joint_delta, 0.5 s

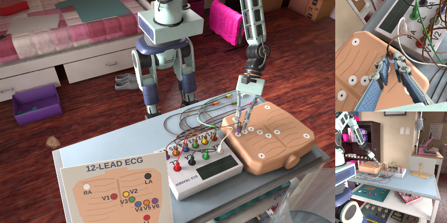R joints -24 53 -12 97 -67 27 123, 648 12 123, 44 -44 -78, -70 -71 0, 13. Torso joints 421. Base. Camera 1157 -542 860, -65 31 -69, 43 90 0

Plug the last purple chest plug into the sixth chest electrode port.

R497511496496497494509487 B500500500
